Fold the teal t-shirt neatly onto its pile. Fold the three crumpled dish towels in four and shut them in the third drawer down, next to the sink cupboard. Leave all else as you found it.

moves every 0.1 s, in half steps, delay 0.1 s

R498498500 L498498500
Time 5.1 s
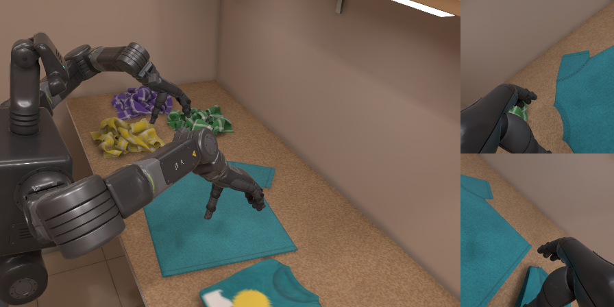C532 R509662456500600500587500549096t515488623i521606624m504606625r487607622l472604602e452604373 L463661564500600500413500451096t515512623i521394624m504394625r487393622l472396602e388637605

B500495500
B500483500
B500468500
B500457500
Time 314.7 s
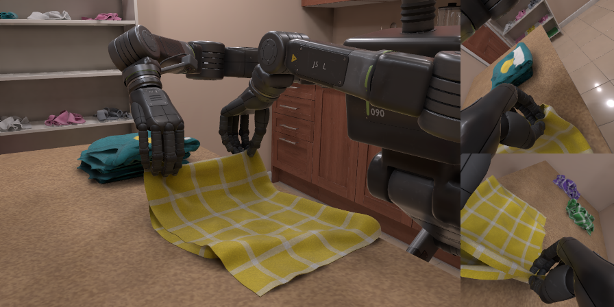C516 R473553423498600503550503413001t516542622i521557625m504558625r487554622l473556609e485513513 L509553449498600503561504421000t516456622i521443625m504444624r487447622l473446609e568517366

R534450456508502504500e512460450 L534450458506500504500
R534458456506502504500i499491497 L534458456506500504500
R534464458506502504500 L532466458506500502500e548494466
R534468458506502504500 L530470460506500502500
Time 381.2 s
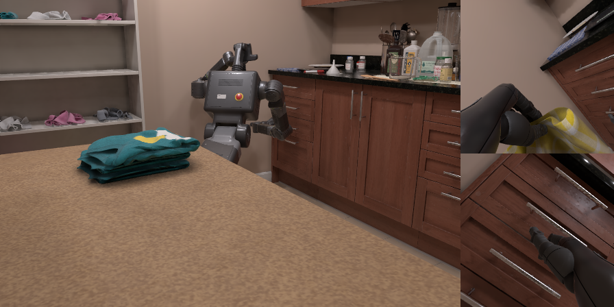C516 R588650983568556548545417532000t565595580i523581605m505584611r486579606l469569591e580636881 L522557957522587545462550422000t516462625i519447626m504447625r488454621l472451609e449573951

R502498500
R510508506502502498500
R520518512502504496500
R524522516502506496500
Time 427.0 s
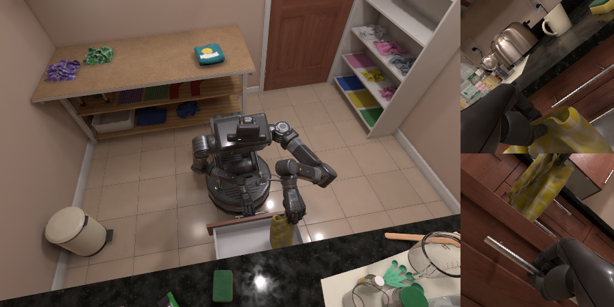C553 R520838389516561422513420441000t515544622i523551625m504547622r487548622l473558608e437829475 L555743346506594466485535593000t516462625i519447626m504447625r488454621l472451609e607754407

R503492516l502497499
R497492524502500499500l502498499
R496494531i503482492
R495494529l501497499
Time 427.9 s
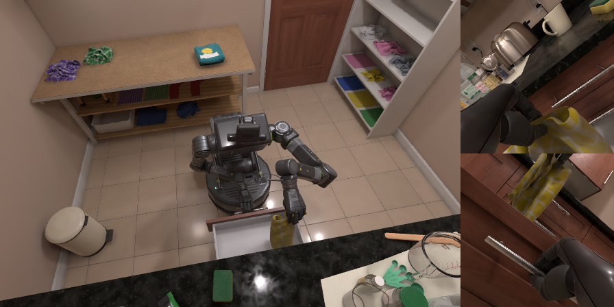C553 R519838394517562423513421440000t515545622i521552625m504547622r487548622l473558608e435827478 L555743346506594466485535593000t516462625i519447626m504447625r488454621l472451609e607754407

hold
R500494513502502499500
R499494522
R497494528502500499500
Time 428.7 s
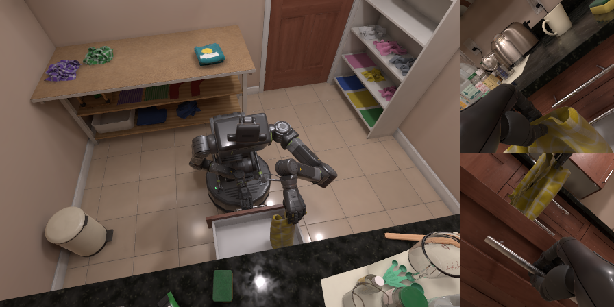C553 R519838399516563424513422438000t515545622i521552625m504547622r487548622l473558608e434826481 L555743346506594466485535593000t516462625i519447626m504447625r488454621l472451609e607754407

hold
Rl500496499
R501494508
R499494517502500499500
R497494524
R498494526
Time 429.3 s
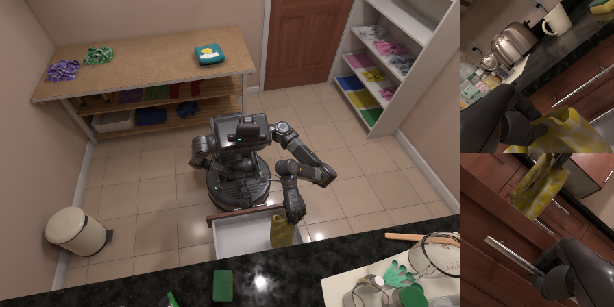C553 R518838401516564425513423437000t515545622i521552625m504547622r487548622l473558608e434825482 L555743346506594466485535593000t516462625i519447626m504447625r488454621l472451609e607754407

R498494520
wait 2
R501494504
Rl499496499
R501494508502500499500
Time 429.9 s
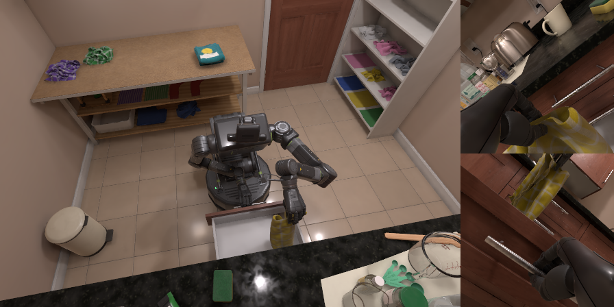C553 R518838404516564425513423437000t515545622i521552625m504547622r487548622l472558608e432825484 L555743346506594466485535593000t516462625i519447626m504447625r488454621l472451609e607754407

R499494517r501498499
R499494523502502499500
R498494526502502499500r500498499
R498494520
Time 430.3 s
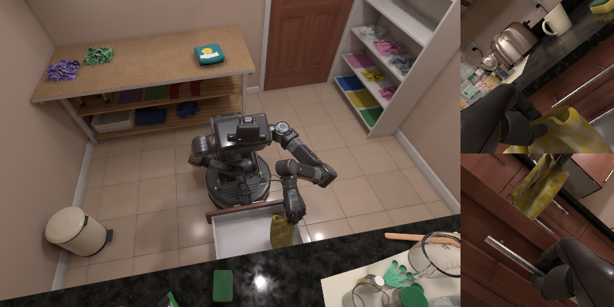C553 R517838406516565426514424436000t515545622i521552625m504547622r488548622l472558608e432824486 L555743346506594466485535593000t516462625i519447626m504447625r488454621l472451609e607754407

R500494513l500496499
hold
Rt505527485
hold
R501494508
R501494515502500499500
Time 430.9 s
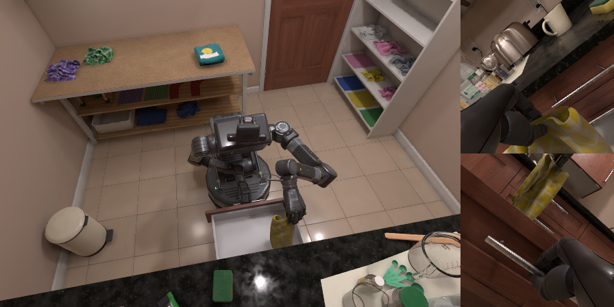C553 R517838408516566426514424436000t515545622i521552625m504547622r487548621l472558608e431823487 L555743346506594466485535593000t516462625i519447626m504447625r488454621l472451609e607754407

R499494522
R497494524e496498506
R499494522502502499500e497498505
Re501498504
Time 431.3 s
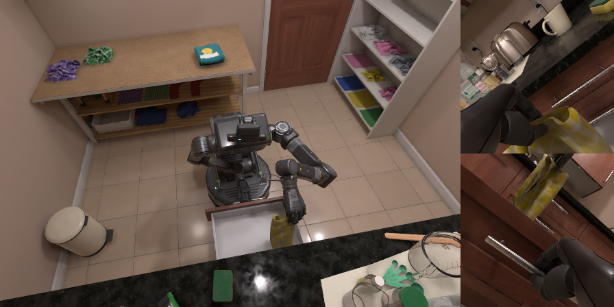C553 R517838411516566427514425435000t515545622i521552625m504547622r487548621l472558608e430822488 L555743346506594466485535593000t516462625i519447626m504447625r488454621l472451609e607754407

hold
R501494504499500498500
hold
hold
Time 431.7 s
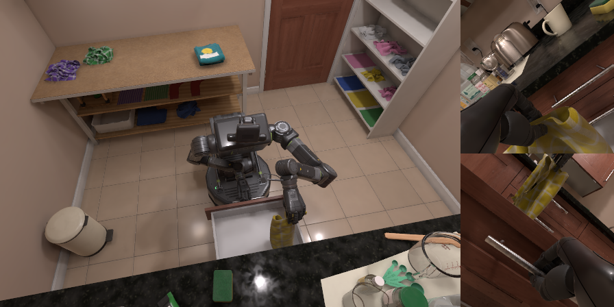C553 R516838412515567427514426435000t515545622i521552625m504547622r487548621l472558608e430822488 L555743346506594466485535593000t516462625i519447626m504447625r488454621l472451609e607754407

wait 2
Rt504525487i498484493l500497500
Rt502512495i499493497m500498499r500499500l500498500
Rt500499500i499500500m500501500r500501500l500500499
Ri498501500l500502500
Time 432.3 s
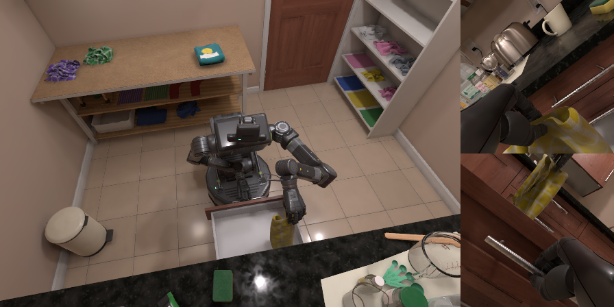C553 R516838412516567427514426435000t515544622i522553626m504547622r487548622l472558609e430822488 L555743346506594466485535593000t516462625i519447626m504447625r488454621l472451609e607754407

Rt500499500i500501500m500502500r500502500l500502500
Rt500498500i500502500m500503500r500503500l500502500
Rt499497500i500503500m500505501r500504500l500503500
R500496500t499494501i500506500m500509502r500508500l500503500
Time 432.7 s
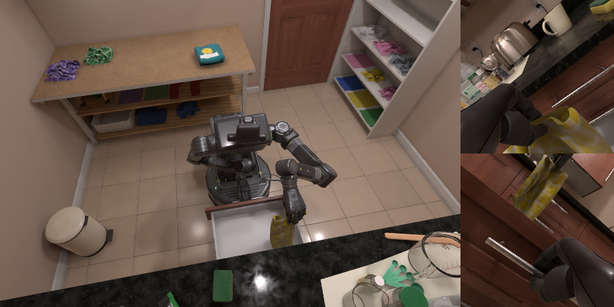C553 R517838413516567427514426435000t515542622i521555626m504550622r487551622l472560609e430822488 L555743346506594466485535593000t516462625i519447626m504447625r488454621l472451609e607754407

Rt500493501m500508502r500508500
Rm500506502r500507500
Rt500497501i500501500
Rt500494501i500504500m500506501r500506500l501504501
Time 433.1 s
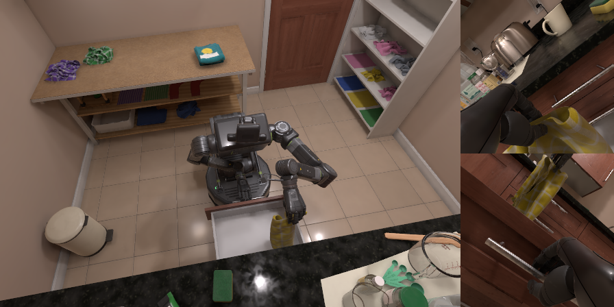C553 R517837413516567427514426435010t515535623i521561626m504559625r487560622l472563609e430822488 L555743346506594466485535593000t516462625i519447626m504447625r488454621l472451609e607754407

hold
Rm500504500
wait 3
Rt500495500i500504500m500504500r500504500l500505500
hold
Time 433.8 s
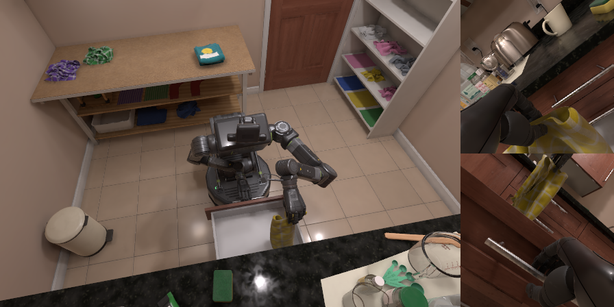C553 R517837413516567427514426435020t515529624i521564626m504565625r487565622l473567610e430822488 L555743346506594466485535593000t516462625i519447626m504447625r488454621l472451609e607754407

hold
hold
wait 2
Rt500496500i499505500m500504500r500504500l500504500
hold
